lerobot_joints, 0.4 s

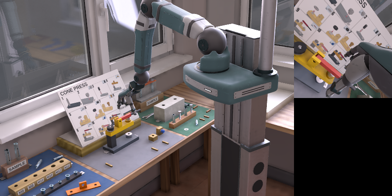R joints 75 66 106 -29 -4, 212 -510 178, -3 -3 -100, 31 -95 2, 71, tips 15 -12 123, 15 105 124, 6 43 75. Torso joints 882. Base. Camera 1033 1265 1070, -43 -81 -39, -87 49 -5
{"j1.pos": 74.8, "j2.pos": 65.7, "j3.pos": 105.5, "j4.pos": -29.2, "j5.pos": -3.8, "grip.pos": 74, "thumb_x.pos": 15.2, "thumb_y.pos": -11.9, "thumb_z.pos": 123.1, "index_x.pos": 15.3, "index_y.pos": 105.0, "index_z.pos": 123.9, "middle_x.pos": 6.0, "middle_y.pos": 43.3, "middle_z.pos": 74.5, "t1.pos": 882.0, "forward.pos": 0.0, "left.pos": 0.0, "turn_left.pos": 0.0}

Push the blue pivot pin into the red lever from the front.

{"j1.pos": 76.2, "j2.pos": 60.4, "j3.pos": 110.1, "j4.pos": -28.3, "j5.pos": 1.1, "grip.pos": 47, "thumb_x.pos": 15.0, "thumb_y.pos": 3.4, "thumb_z.pos": 124.0, "index_x.pos": 15.3, "index_y.pos": 81.7, "index_z.pos": 125.0, "middle_x.pos": 6.0, "middle_y.pos": 43.2, "middle_z.pos": 74.4, "t1.pos": 882.0, "forward.pos": -0.1, "left.pos": 0.0, "turn_left.pos": 0.0}
